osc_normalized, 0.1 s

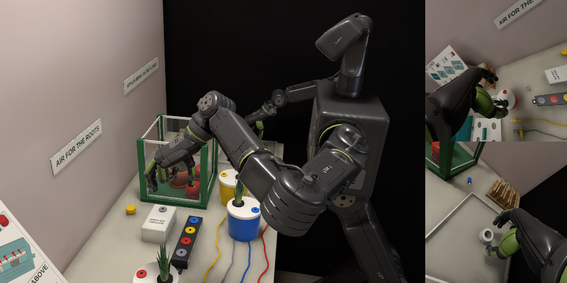R 318 -509 83, 1 -1 -100, 100 1 1, 54, tips 15 12 124, 24 81 125, 6 81 125, -10 40 66, -21 39 60. L 435 305 328, -1 1 -100, -94 -34 1, 73, tips 15 -3 124, 24 -91 125, 6 -91 125, -10 -40 66, -22 -40 59. Base. Camera 194 1058 835, 17 -88 -44, -98 -20 2

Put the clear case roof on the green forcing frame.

[0.014, 0.010, -0.049, 0.000, 0.000, 0.000, -0.13, 0.000, 0.000, 0.000, 0.000, 0.000, 0.000, 0.000, 0.000, 0.000, 0.000, 0.000, 0.000, 0.000, 0.000, 0.000, 0.000, 0.000, 0.000, 0.000, 0.000, 0.000, -0.52, 0.000, 0.000, 0.000, 0.000, 0.000, 0.000, 0.000, 0.000, 0.000, 0.000, 0.000, 0.000, 0.000, 0.000, 0.000, 0.000, 0.000, 0.000]
